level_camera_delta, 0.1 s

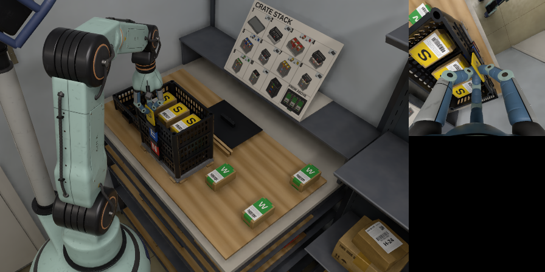R -178 803 913, -2 100 -5, -94 0 35, 1, tips 0 -7 146, 10 5 147, -6 3 146. Base. Camera 1091, 0 71 70, 100 0 0

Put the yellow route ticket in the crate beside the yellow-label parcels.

R501504501500500500499t500509496i489491493m511495493 B500500500
